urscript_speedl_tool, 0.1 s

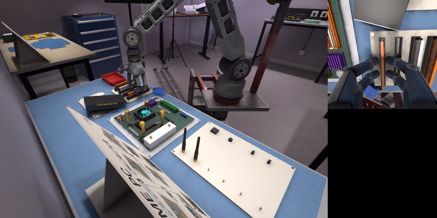R -137 405 734, 0 100 -1, -69 1 73, 14, tips 18 -15 146, 18 15 147, -18 15 147, -18 -15 147. Base. Camera 439, 0 59 81, 100 1 0

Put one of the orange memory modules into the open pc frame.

speedl(in_tool([0.000, 0.000, 0.000, 0.00, 0.00, 0.00]), a=5)
rq_move(245)
set_thumb([0.000, 0.016, 0.000])
set_index([0.000, -0.017, 0.001])
set_middle([0.000, -0.017, 0.000])
set_ring([0.000, 0.018, 0.001])
set_base([0.000, 0.000, 0.00])
